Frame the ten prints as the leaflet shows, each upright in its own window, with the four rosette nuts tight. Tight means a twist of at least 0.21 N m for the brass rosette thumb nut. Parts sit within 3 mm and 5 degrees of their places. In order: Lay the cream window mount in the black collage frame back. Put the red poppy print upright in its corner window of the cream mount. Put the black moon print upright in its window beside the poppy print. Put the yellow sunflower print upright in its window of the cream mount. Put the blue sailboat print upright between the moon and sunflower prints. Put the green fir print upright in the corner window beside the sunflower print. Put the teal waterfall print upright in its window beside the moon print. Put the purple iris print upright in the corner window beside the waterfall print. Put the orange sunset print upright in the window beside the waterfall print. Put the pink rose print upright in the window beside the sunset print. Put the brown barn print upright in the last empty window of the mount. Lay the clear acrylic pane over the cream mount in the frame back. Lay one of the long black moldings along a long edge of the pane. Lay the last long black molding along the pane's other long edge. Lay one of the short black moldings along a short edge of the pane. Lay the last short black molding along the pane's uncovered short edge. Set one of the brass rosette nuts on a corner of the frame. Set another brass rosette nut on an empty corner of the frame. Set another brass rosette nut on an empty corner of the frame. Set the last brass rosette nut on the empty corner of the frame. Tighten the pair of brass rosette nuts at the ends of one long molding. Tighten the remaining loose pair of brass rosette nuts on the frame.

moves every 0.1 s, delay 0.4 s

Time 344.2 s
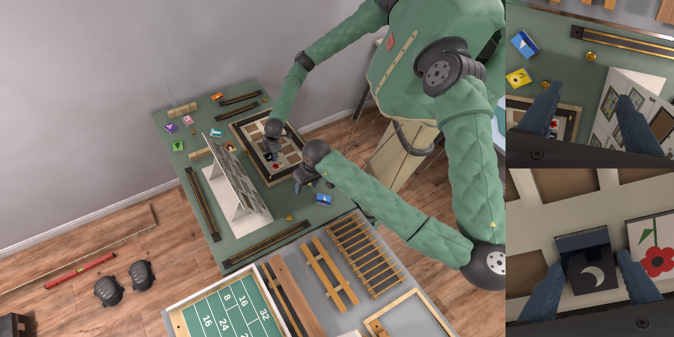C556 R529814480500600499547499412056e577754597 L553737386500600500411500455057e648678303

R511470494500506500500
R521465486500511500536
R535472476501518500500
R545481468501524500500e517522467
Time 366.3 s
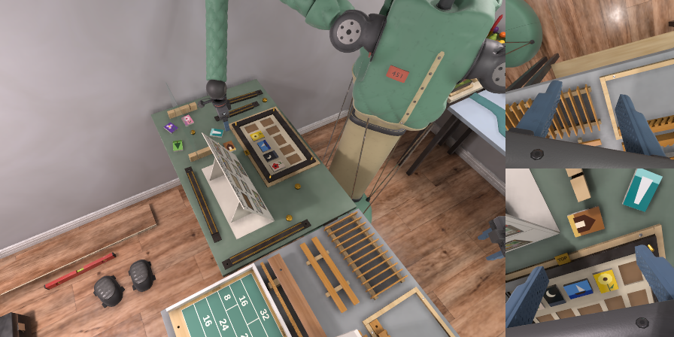C556 R467768497509600502465501594092e481610566 L695737332500600500498500400057e813679376

R440477501501504497500
R439487502501504497500
R440502501502504498500
R445520501502504498500
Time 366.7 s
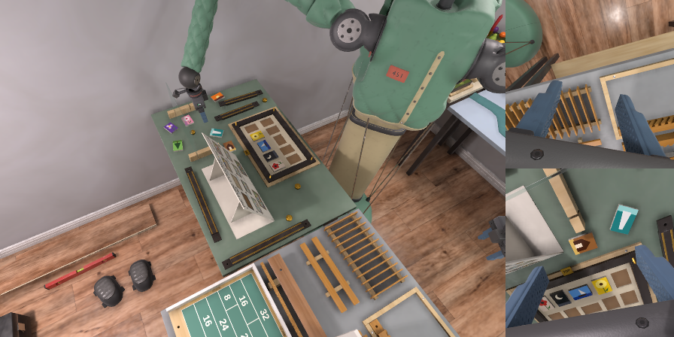C556 R443754497513599503470501595092e483608569 L695737332500600500498500400057e813679376

R458539501501503498500
R472554502501502499500
R485561501
R490565501501501501500
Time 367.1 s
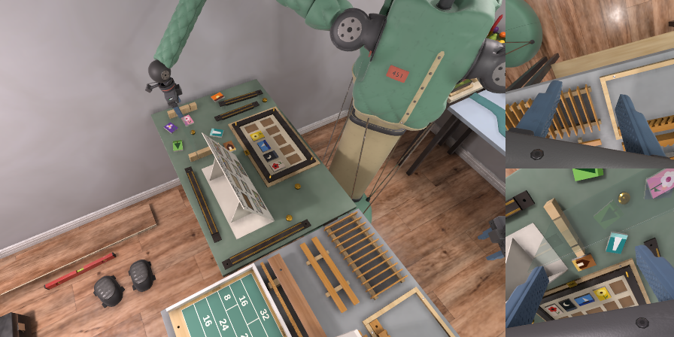C556 R417749498518598503476501597092e478617566 L695737332500600500498500400057e813679376

R494565502
R498565501
R500556501
R502542501
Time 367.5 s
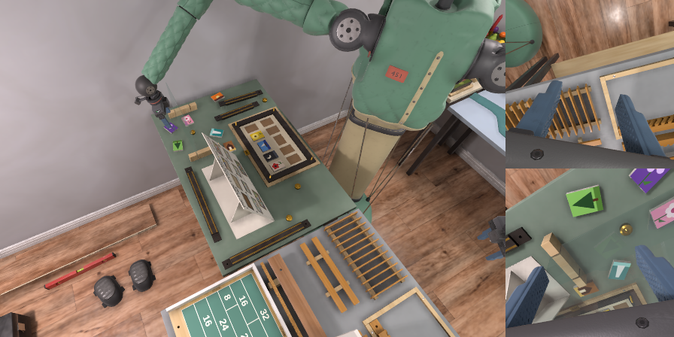C556 R403769498521598504479501598092e470636556 L695737331500600500498500400057e813678376

R502525501
hold
R502500501
hold
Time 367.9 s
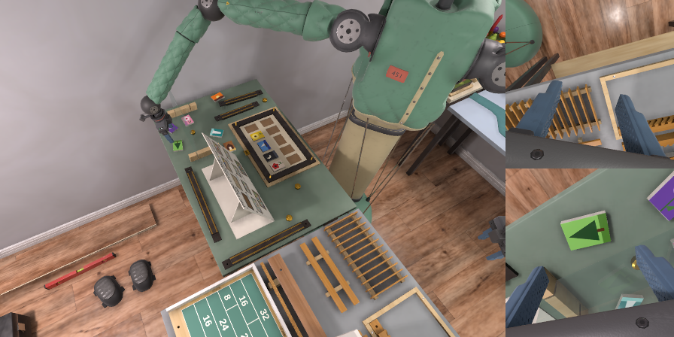C556 R400796498521598504480500598092e465655547 L695737332500600500498500400057e813678377

hold
hold
hold
R501498499
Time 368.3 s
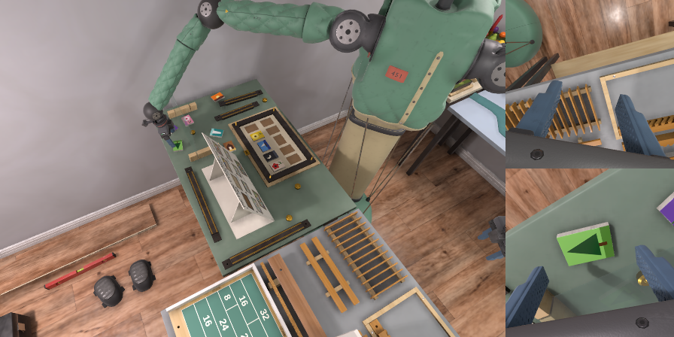C556 R400803498521598504480500598092e465659545 L695737332500600500498500400057e813678377

hold
hold
hold
R504509500500499500500
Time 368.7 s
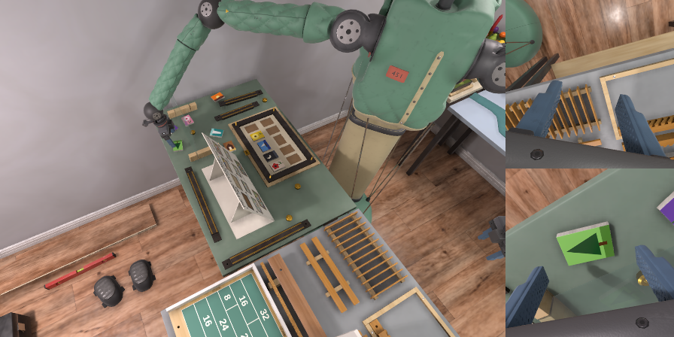C556 R400803498520598504480500598092e464660545 L695737332500600500498500400057e813678376

R507520500
R508526499500499500500
R506523501500499500500
R506518500
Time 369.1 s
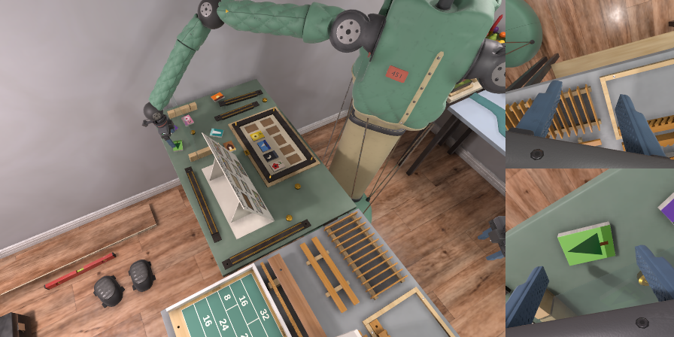C556 R400803497520598504480500598092e464660545 L695737332500600500498500400057e813678376

R503511501500500501471
hold
hold
hold
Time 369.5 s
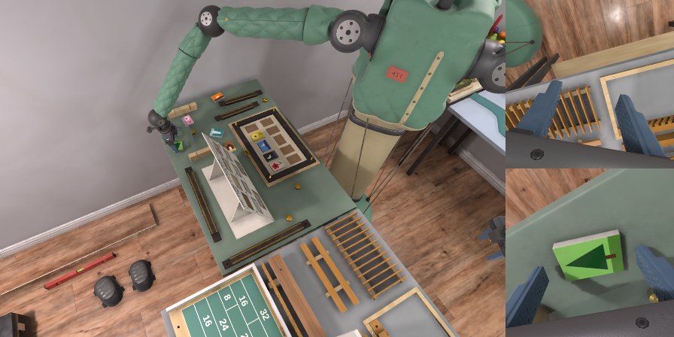C556 R403814497521598505478500598092e464667542 L695737331500600500498500400057e813678376

hold
hold
R501489501500500500495
R502478501
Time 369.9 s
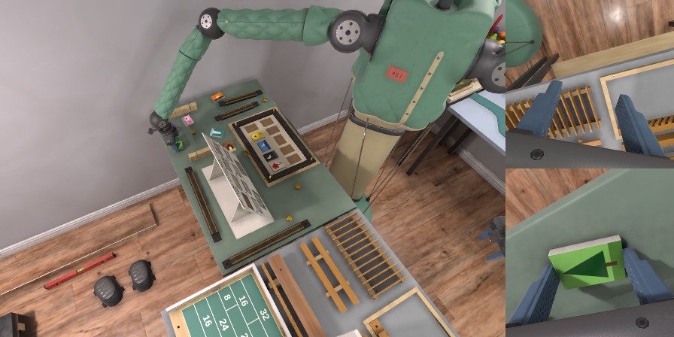C556 R403816497520598505478500598067e464669541 L695737332500600500498500400057e813678377

R501460501
R501447500
R501438500
R502436501
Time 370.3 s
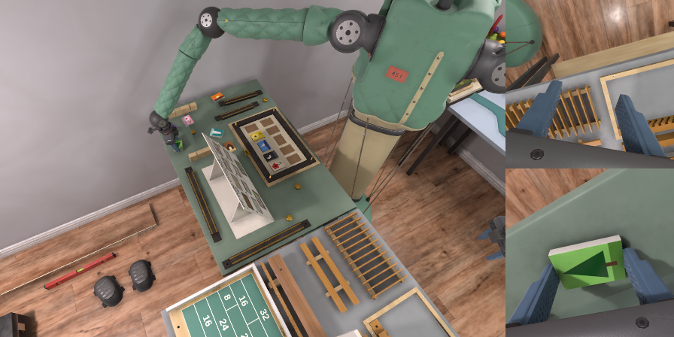C556 R403814497520598505478500598067e464668542 L695737332500600500498500400057e813678376

R501435500
R501436500e510469519
R503438501e512469519
R507437503500502500500
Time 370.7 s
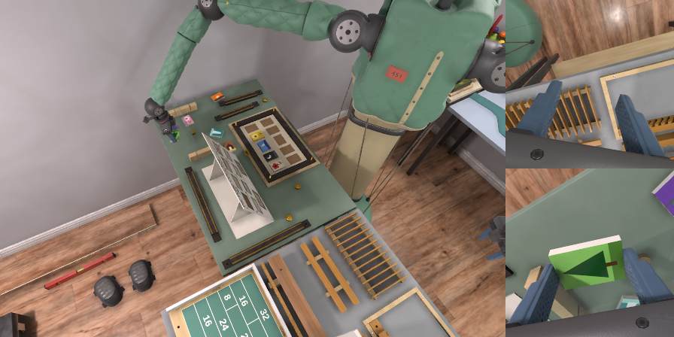C556 R404792497520598505478500598067e465652548 L695737332500600500498500400057e813678377

R520442507500507501500
R533451510500512502500
R546467515500517502500
R555485517500520502500
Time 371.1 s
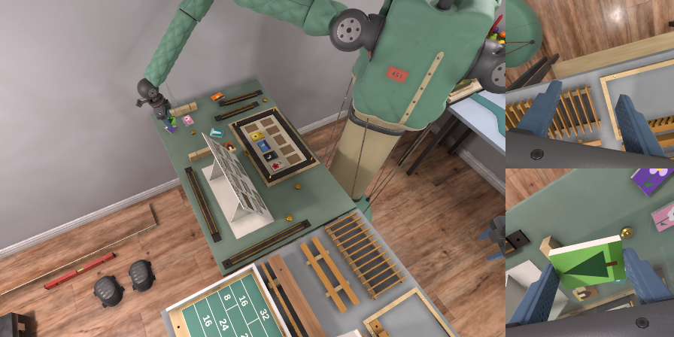C556 R404765497520598505478500598067e470636557 L695737332500600500498500400057e813678376

R558501518500521502500
R557512518500521502500
R553524517500520502500
R550532516500519502500
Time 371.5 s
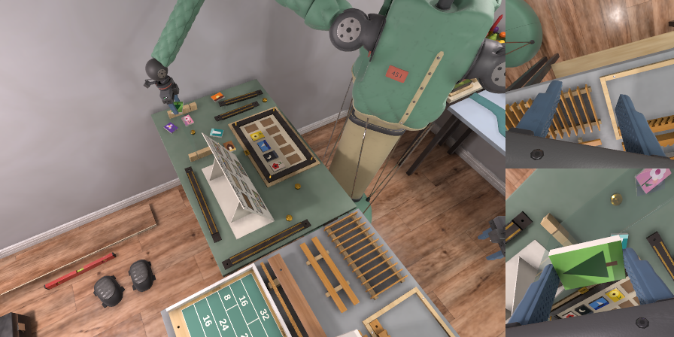C556 R419749502517599502498499600067e480616567 L695737332500600500498500400057e813678376

R548536515500518502500
R548536515499518502500
R548535515499518501500
R548534516499518501500
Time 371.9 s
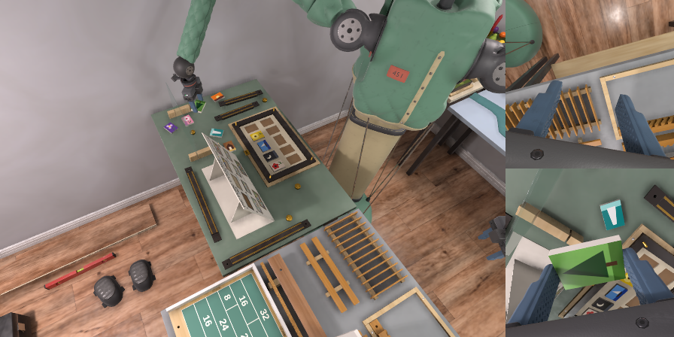C556 R442756509513599497528499596067e487603570 L695737332500600500498500400057e813679376

R542529514499515501500
R537526511499513501500e486512486
R534524510500512501500e493519501
R531523510500512501500e501525517
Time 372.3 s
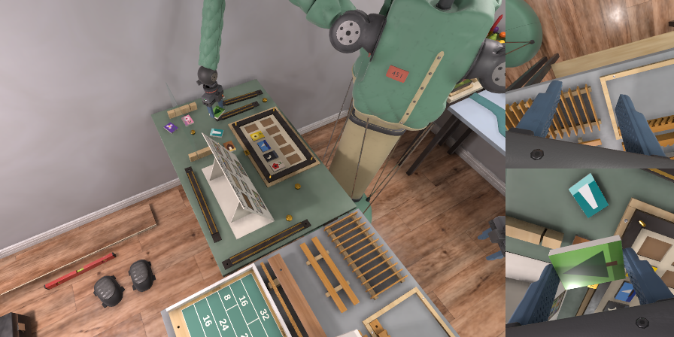C556 R462772516510599493552501585067e484603566 L695737332500600500498500400057e813679376

R533524511499512500500e503528520
R533524512499512500500e503528519
R533524511499512501500e503529518
R533523510499513501500e505529519
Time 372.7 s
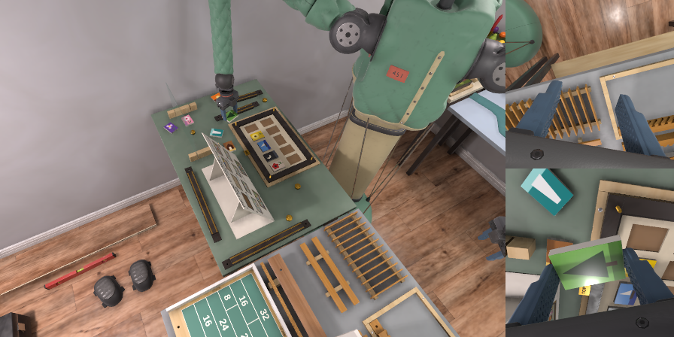C556 R477783521507599491568502574067e480607562 L695737331500600500498500400057e813679376

R531524509499512500500e503530514
R529529508499511500500e499534508
R526533508499509500500e494535501
R516529505499506500500e491530494
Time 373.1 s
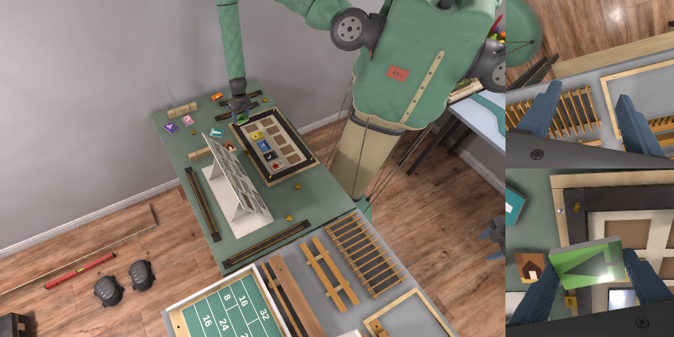C556 R490794525504599488580504560067e481619571 L695737332500600500498500400057e813679376

R506520503e489521487
R501510502
hold
hold
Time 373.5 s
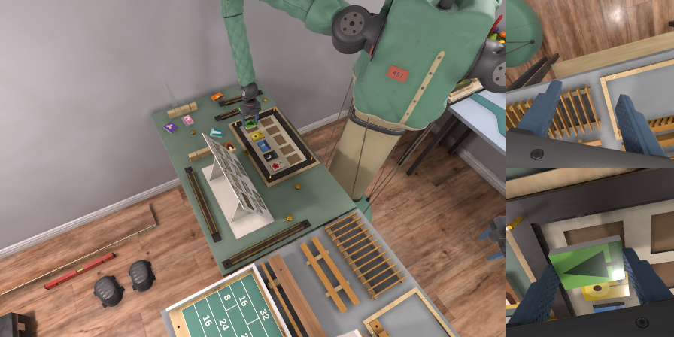C556 R502808528502599485588505547067e481636575 L695737332500600500498500400057e813679376

hold
hold
R501499500
R501501500
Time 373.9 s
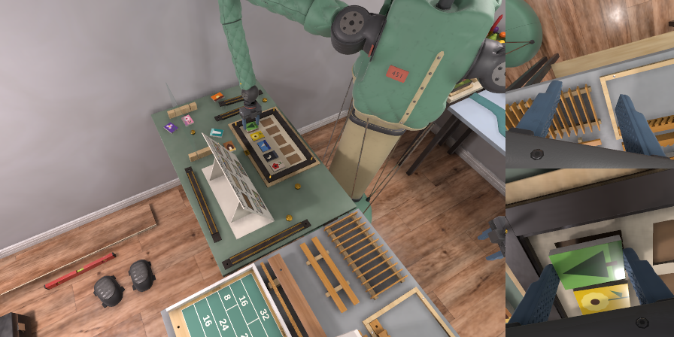C556 R502811529502599486588505547067e479639573 L695737331500600500498500400057e813679376

R501505501
R503506501e495506494
R505503501e494505491
R505500500499500499500e495502492
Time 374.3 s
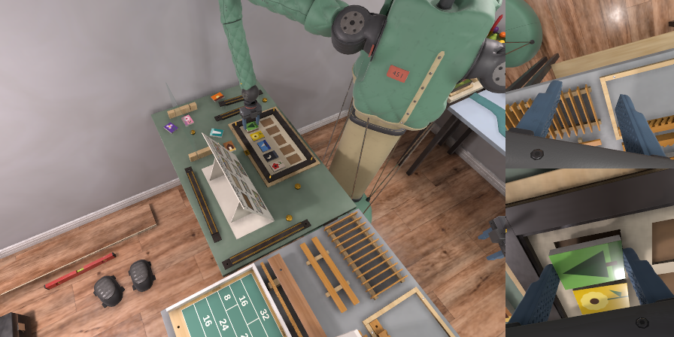C556 R502811529502599486588505547067e479639573 L695737332500600500498500400057e813679376

R503501500497500495500e494501490
R501502501497500493500
R500502501498500495500
hold
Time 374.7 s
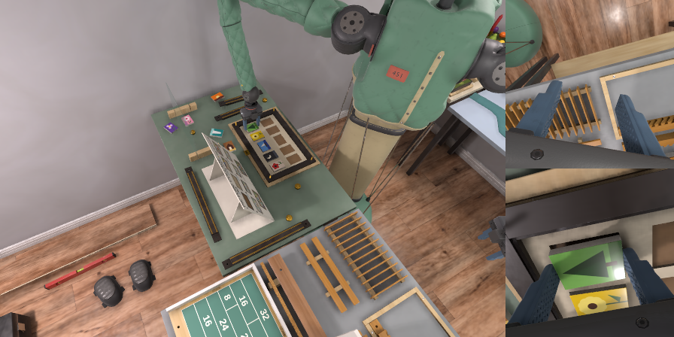C556 R503813529503599485588505547067e477641571 L695737332500600500498500400057e813679376

R500499501
hold
hold
hold
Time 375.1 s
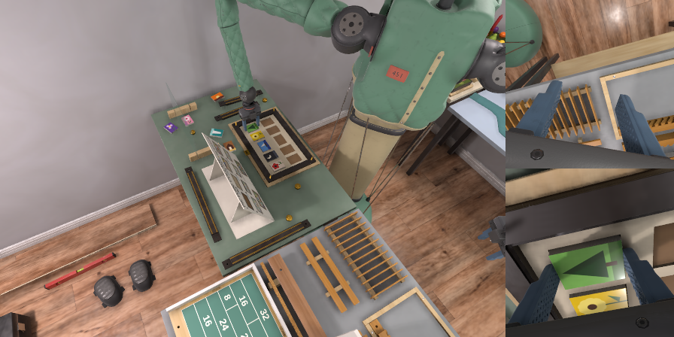C556 R503814529510598482588500547067e476641568 L695737332500600500498500400057e813679376

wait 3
R502499502
hold
R501499501
hold
R501499501500500500510
R501499501500500500507
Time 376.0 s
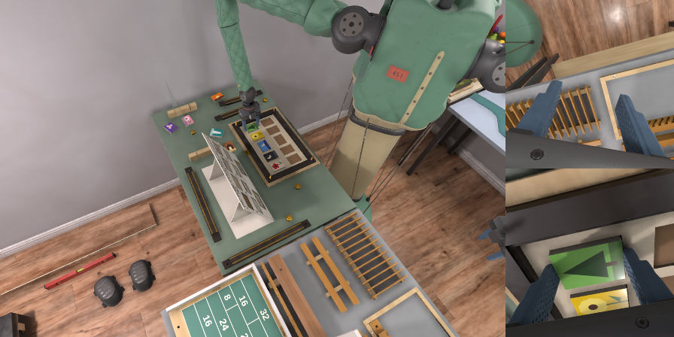C556 R503814529509598482588500547067e476641569 L695737332500600500498500400057e813679376

hold
hold
hold
R501491500
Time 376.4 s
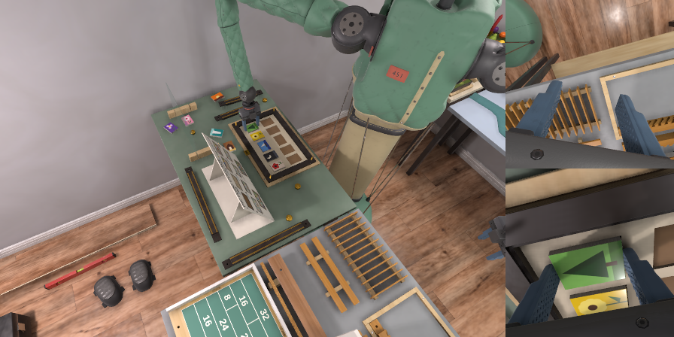C556 R503814529510598482588500547067e476640569 L695737332500600500498500400057e813679376

R500482500
R494475500501496502500e503477500
R486471498501491505500e504472500
R475473495502485508500e501472495
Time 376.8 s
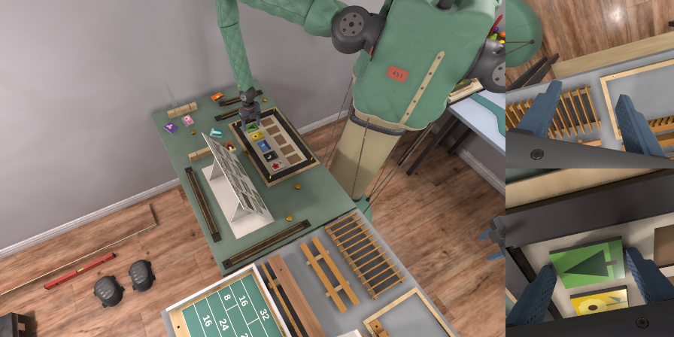C556 R503814529510598482588500547074e476640569 L695737332500600500498500400057e813679376

R461481493505478511500e496479488
R449487490507471513500e494487486
R443492489508468514500e491492483
R444497490509468513500e489498481
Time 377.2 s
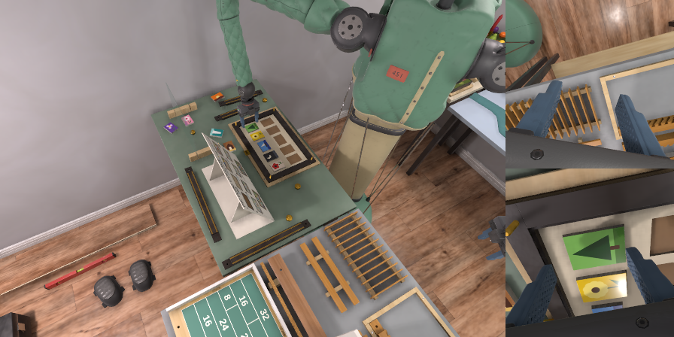C556 R499805529507598484585502552074e478631569 L695737332500600500498500400057e813679376

R446503491511469512500e487507479
R453507492510473510500e489513484
R464507494508479508500
R478504496506486505500
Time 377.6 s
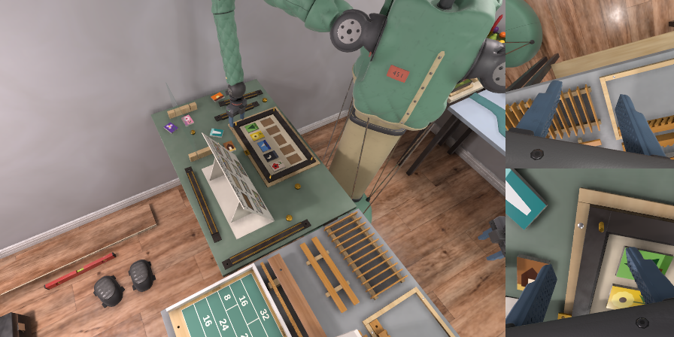C556 R480799525495600493558509581074e476624564 L695737331500600500498500400057e813679376

R490501499
hold
hold
hold
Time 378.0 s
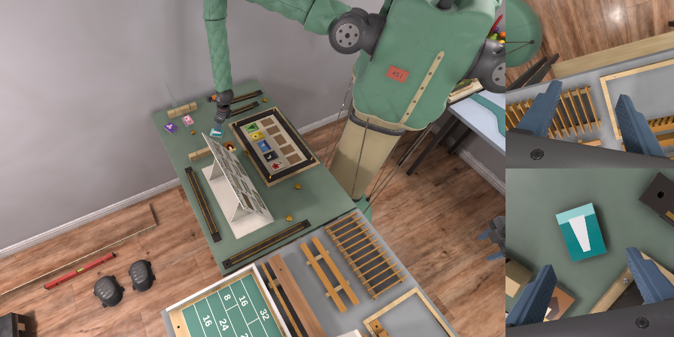C556 R460802521482598502522502598074e471628557 L695737331500600500498500400057e813679376

R500510501
R497521501
R496526501
R496522501
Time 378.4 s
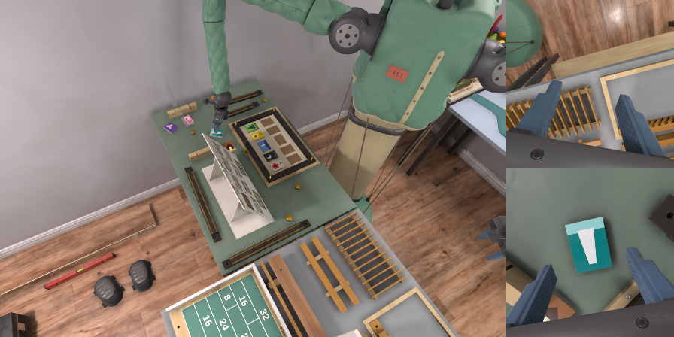C556 R457802520480598504517500599074e471629556 L695737332500600500498500400057e813678376

R498518501
R499512501500500501471
hold
hold
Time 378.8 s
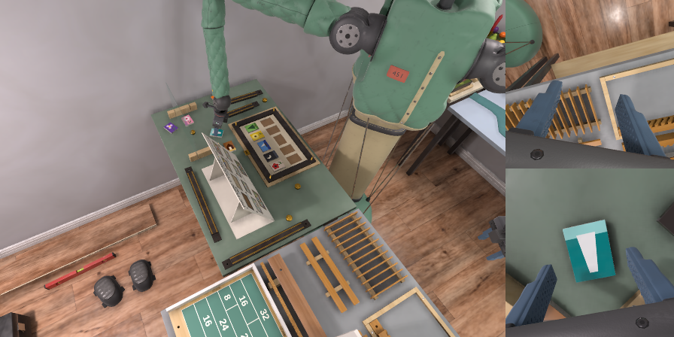C556 R455811520480598504517500599074e469638554 L695737332500600500498500400057e813679376

hold
hold
hold
R501489501500500500495
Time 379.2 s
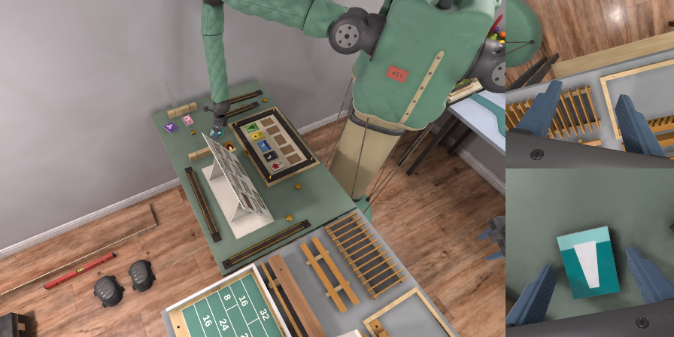C556 R454816521479598504517500599071e468641554 L695737332500600500498500400057e813678376

R505480500499503500500
R522476494497515498500
R542477488494529496500
R554480484493538495500
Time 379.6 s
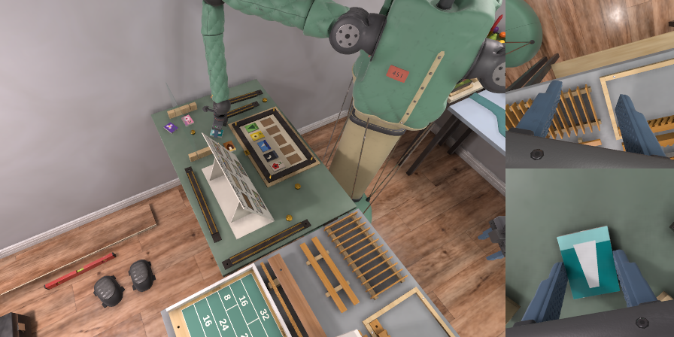C556 R454816521479598504517500599049e468641554 L695737332500600500498500400057e813679376

R559484482493543495500
R561489482495544494500
R561491482496544494500e502508507
R562492482496545494500
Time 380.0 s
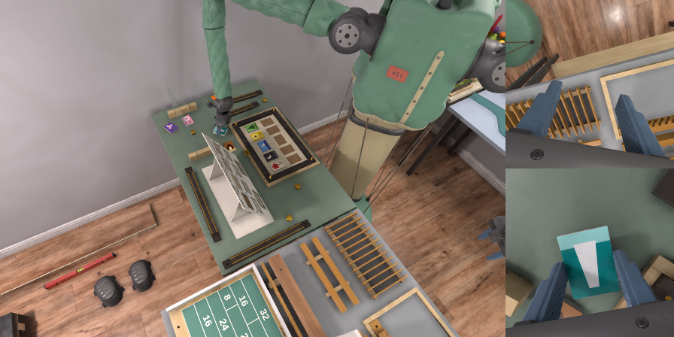C556 R463808518483598504537503593049e470634556 L695737332500600500498500400057e813678376

R562494481497545494500
R564496482499546494500
R562498481500546494500
R562499481501546494500
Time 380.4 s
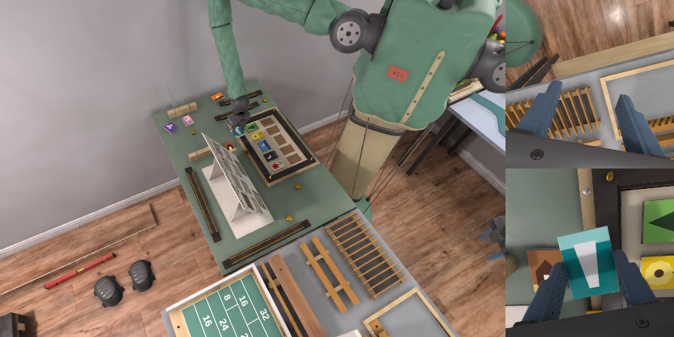C556 R491802509494600503589504545049e471635559 L695737331500600500498500400057e813679376

R561501482502545494500
R563503482504546494500
R561505482505545494500
R552511484504538494500
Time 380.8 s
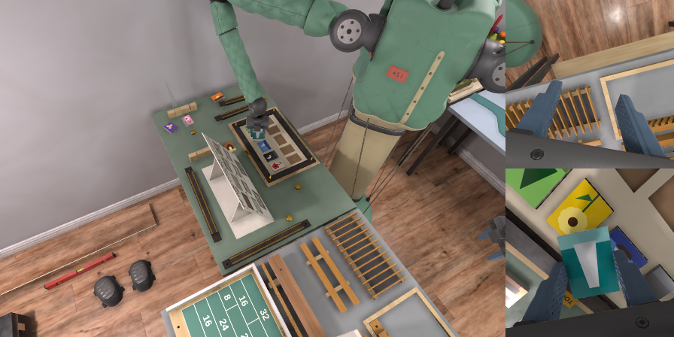C556 R514801502503600503599498487049e470642557 L695737332500600500498500400057e813679376

R540518489503529496500
R523520494502517498500
R508518499501507499500
R501510501
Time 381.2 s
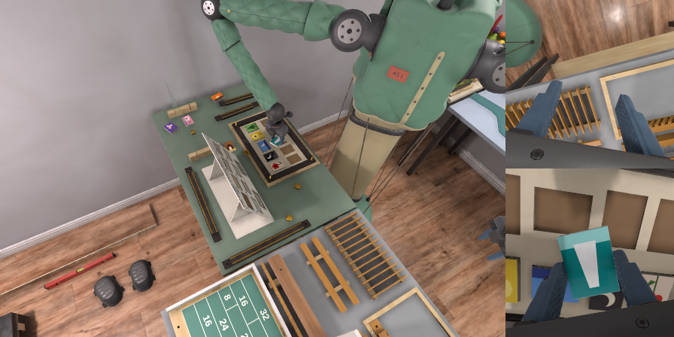C556 R540802494513599503570493429049e466658550 L695737331500600500498500400057e813679376

hold
hold
hold
hold
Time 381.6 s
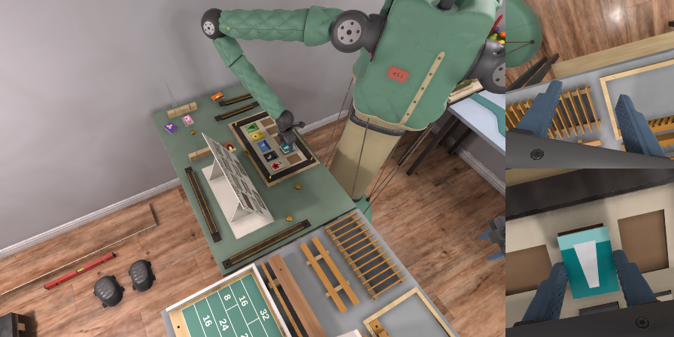C556 R551810491517598502547493412049e466672544 L695737331500600500498500400057e813679376

hold
R499499501
hold
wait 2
R500503501
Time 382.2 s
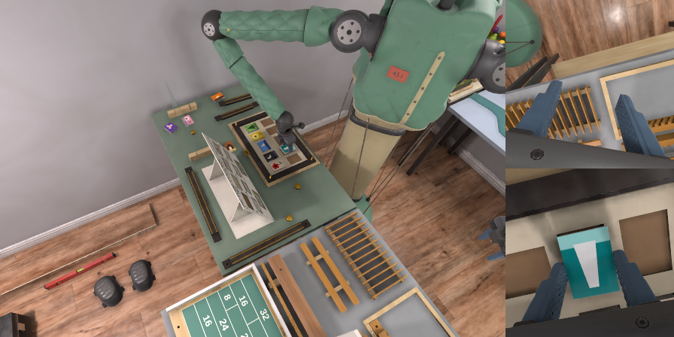C556 R551811491518598502547493412049e466672543 L695737331500600500498500400057e813679376

R500507501
R502505503
R503501505501500500500
R502501504505500499500e498504492
R501503500508500498500
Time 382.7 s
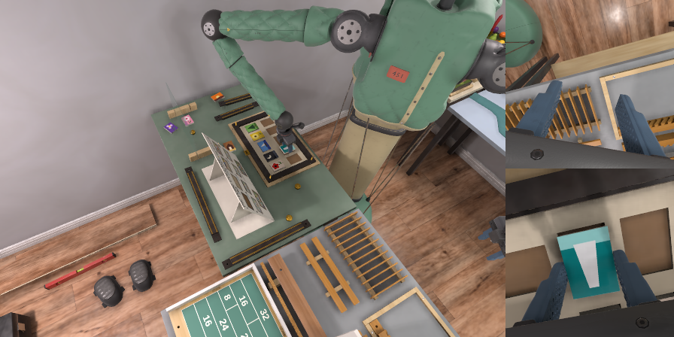C556 R550812491517598502547493412049e466672543 L695737331500600500498500400057e813679376

R500502498506500499500
R499500499503500500500
hold
hold
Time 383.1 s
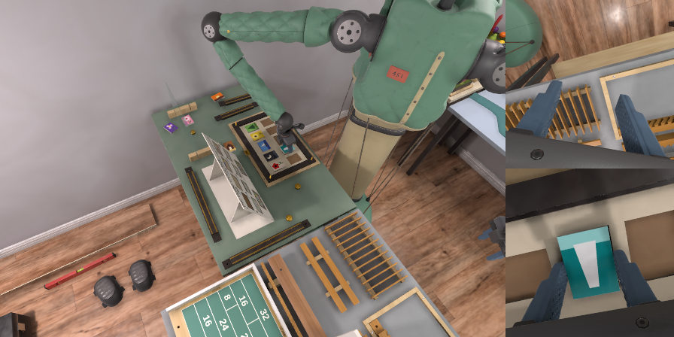C556 R551813492518598504547495412049e465674542 L695737332500600500498500400057e813679376

hold
R501500501499500500510
R501500501500500500507
hold
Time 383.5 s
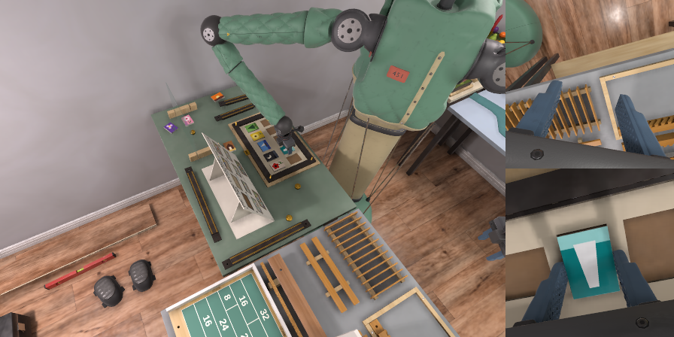C556 R551814491519598511547500412049e465676540 L695737331500600500498500400057e813678376

R500499500
R500494500
R500486501
R494475502499499500500
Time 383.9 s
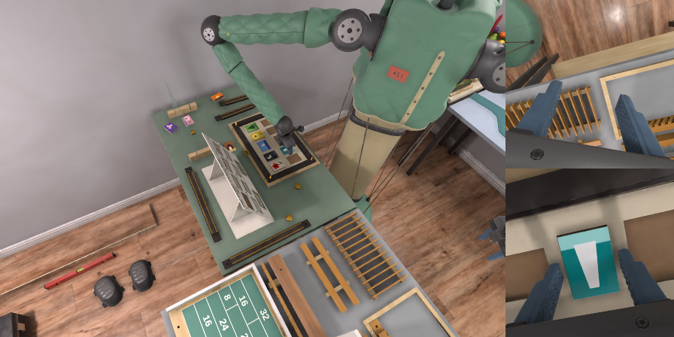C556 R551814491519598510547500412057e465676540 L695737332500600500498500400057e813679376

R483465505500498500500
R468462508501498499536
R455467511501497498500
R447473512501496499500
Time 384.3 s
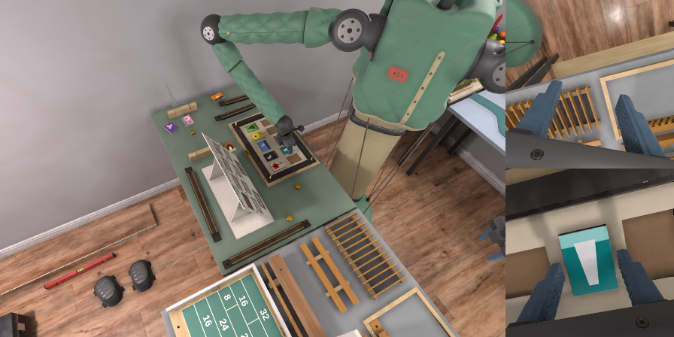C556 R551812491519598511547500412056e465674540 L695737331500600500498500400057e813678376

R444475513502496499500
R443475513502497499500e515458526
R444475513501497499500e516461525
R445475513501496499500e515467519
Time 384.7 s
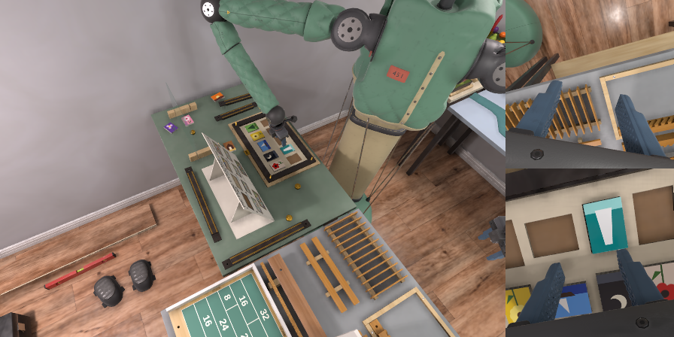C556 R535796494520597512550500414073e468649554 L695737332500600500498500400057e813678376

R444474513501496499500e514470515
R444475513501496498500e513475513
R445475513502496498500e512480513
R444474513502496499500e511484511
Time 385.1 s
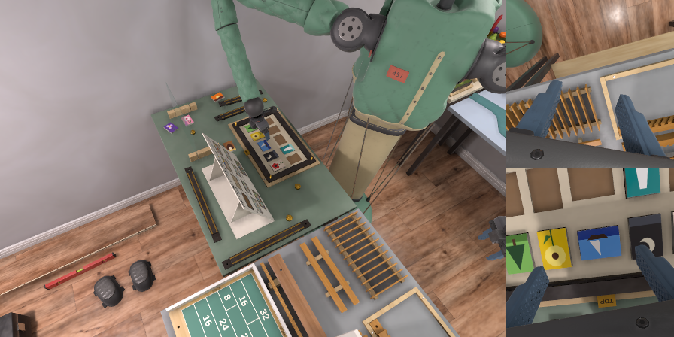C556 R514787499521597515554501416092e473635563 L695737332500600500498500400057e813679376

R445475513501496499500e509487508
R444474513501496499500e508490508
R445474513502496499500e506495507
R444473513502496499500
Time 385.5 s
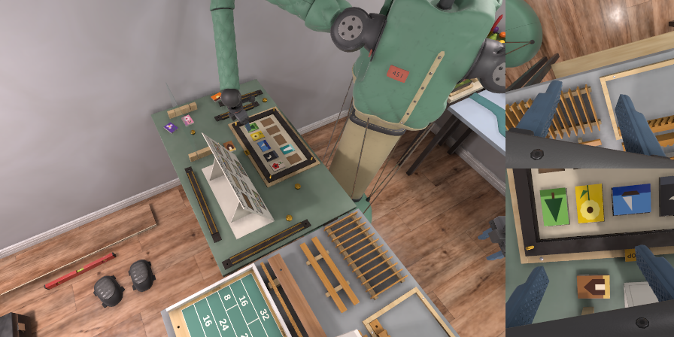C556 R489777504522596518559501419092e479623570 L695737332500600500498500400057e813679376

R445475513501496499500
R445475512501496499500
R445474512502497499500
R445475513502497499500
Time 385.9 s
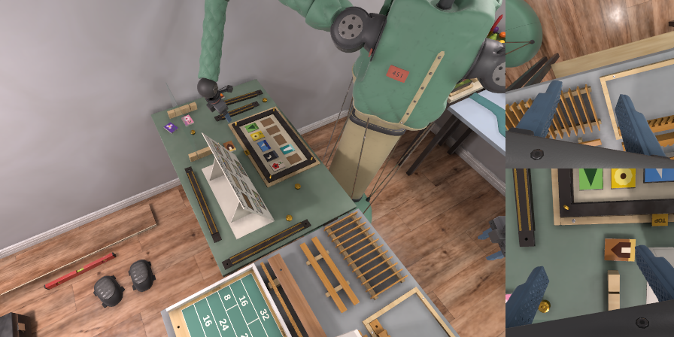C556 R465766509523595521563502423092e483618574 L695737332500600500498500400057e813679376

R445476513501496499500e494511496
R444479513501496499500e491516493
R442485514502496499500
R442495514502496498500
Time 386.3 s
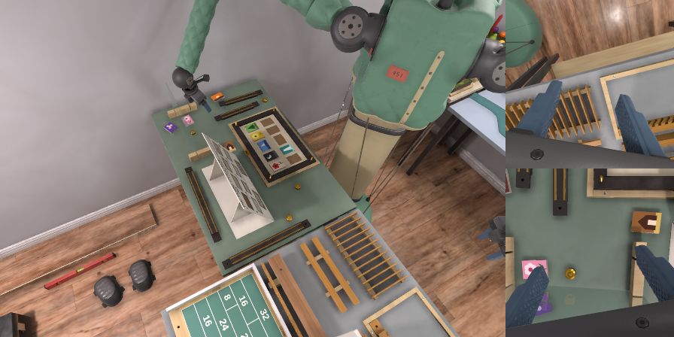C556 R441756514524594524567501426092e484617574 L695737332500600500498500400057e813679376

R442503513502496498500
R444516512502496499500
R451530511501496500500
R462543509501497500500
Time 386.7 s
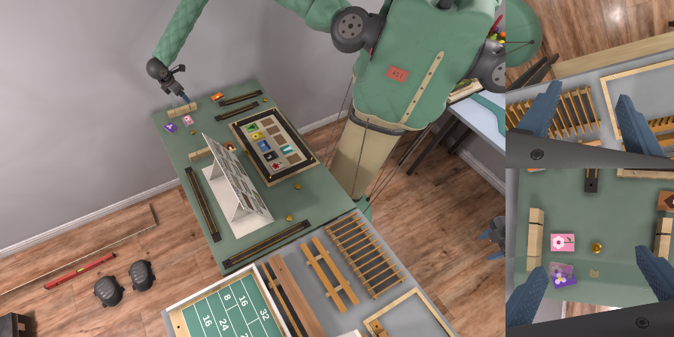C556 R416748520526593527571501430092e480622571 L695737332500600500498500400057e813679376

R477553507
R490558504501499501500
R498562502
R501561501
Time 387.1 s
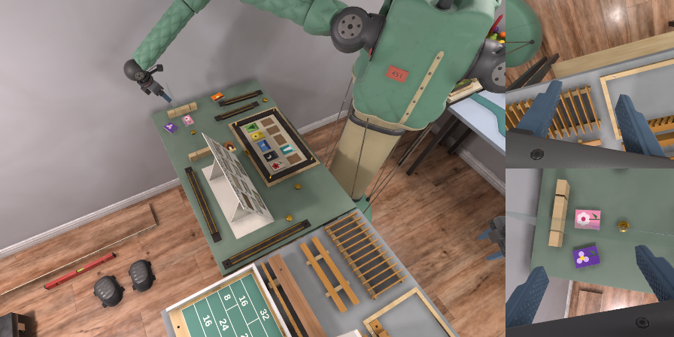C556 R393754524527592530575499434092e472636560 L695737331500600500498500400057e813679376

R503560501
R502551500
R502538500
R502522501
